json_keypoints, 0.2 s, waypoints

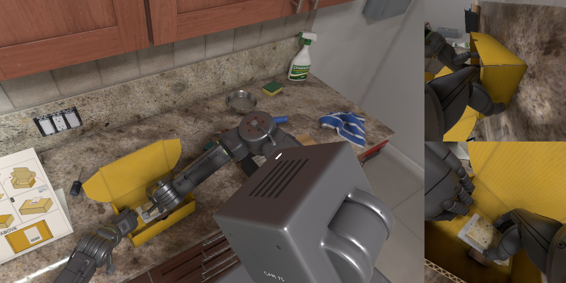R 526 18 43, -1 -1 -100, 100 3 -1, 44, tips 11 9 104, 18 66 105, 3 66 105, -10 66 102, -23 61 92. L 521 135 37, 64 5 -77, -6 100 1, 28, tips 12 -18 104, 18 -60 105, 3 -59 105, -11 -60 102, -23 -61 92. Base. Camera 42 165 868, 55 -42 -73, -57 -82 4
{"right": {"points": [527.1, 19.1, 163.2, 494.0, 17.1, 43.5, 558.3, 19.3, 43.0], "thumb": [11.2, 8.7, 104.2], "index": [17.7, 65.6, 105.3], "middle": [3.4, 65.7, 105.0], "ring": [-10.5, 66.0, 101.9], "little": [-23.0, 60.9, 91.5]}, "left": {"points": [444.2, 129.3, 129.5, 519.4, 159.1, 37.7, 522.2, 110.7, 37.0], "thumb": [11.8, -18.4, 104.1], "index": [17.8, -59.6, 105.5], "middle": [3.0, -59.4, 104.7], "ring": [-10.7, -59.5, 102.1], "little": [-22.8, -61.2, 91.5]}, "base": [0.0, 0.0, 0.000]}

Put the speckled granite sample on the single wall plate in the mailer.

{"right": {"points": [526.6, 18.8, 151.1, 501.5, 17.3, 31.2, 550.8, 18.9, 31.0], "thumb": [13.2, 34.2, 99.2], "index": [17.5, 52.6, 102.9], "middle": [3.5, 57.3, 102.7], "ring": [-10.0, 62.7, 102.1], "little": [-23.0, 61.3, 91.5]}, "left": {"points": [444.0, 129.7, 129.7, 519.2, 159.5, 37.8, 522.0, 110.8, 37.2], "thumb": [11.8, -18.1, 104.1], "index": [18.6, -59.3, 105.4], "middle": [3.0, -59.6, 104.8], "ring": [-10.7, -59.5, 102.2], "little": [-22.8, -60.8, 91.5]}, "base": [0.1, 0.1, 0.001]}
